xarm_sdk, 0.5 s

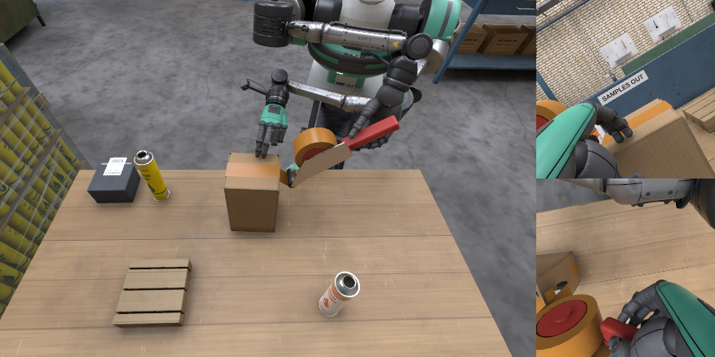R 484 33 344, 79 -45 -41, -31 29 -91, 15, tips 20 32 125, 21 65 125, 4 60 124, -12 56 120, -28 60 109. L 484 -200 230, 59 -3 -81, -80 -20 -57, 46, tips 15 -16 124, 23 -77 126, 6 -78 125, -10 -40 66, -22 -39 59. Base. Camera 1002 -56 784, -60 -14 -78, -27 96 3
right.set_servo_cartesian([483.6, 33.3, 344.3, -114.5, 5.1, -121.7])
right.set_gripper_position(135)
right.move_thumb(19.8, 32.2, 124.6)
right.move_index(20.8, 64.7, 124.6)
right.move_middle(3.7, 60.2, 123.5)
right.move_ring(-12.2, 55.8, 120.0)
right.move_little(-27.6, 60.5, 108.7)
left.set_servo_cartesian([483.9, -200.2, 230.4, -144.8, -8.1, -81.2])
left.set_gripper_position(409)
left.move_thumb(15.0, -16.4, 124.2)
left.move_index(23.5, -77.4, 125.7)
left.move_middle(6.0, -77.8, 125.3)
left.move_ring(-9.7, -40.2, 65.7)
left.move_little(-21.5, -39.0, 59.4)
base.move(0.0, 0.0, 0.0)

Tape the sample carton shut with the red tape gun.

right.set_servo_cartesian([483.1, 35.1, 336.0, -114.1, 4.3, -121.7])
right.set_gripper_position(2)
right.move_thumb(12.7, 62.2, 110.6)
right.move_index(20.5, 46.7, 118.2)
right.move_middle(4.0, 54.9, 122.1)
right.move_ring(-12.2, 54.4, 119.6)
right.move_little(-27.6, 60.2, 108.8)
left.set_servo_cartesian([484.5, -199.6, 220.3, -146.6, -8.2, -80.9])
left.set_gripper_position(276)
left.move_thumb(14.6, -16.2, 123.9)
left.move_index(23.5, -77.3, 125.7)
left.move_middle(5.8, -62.0, 122.4)
left.move_ring(-9.8, -41.0, 64.9)
left.move_little(-21.2, -39.1, 58.7)
base.move(0.0, -0.1, 0.0)
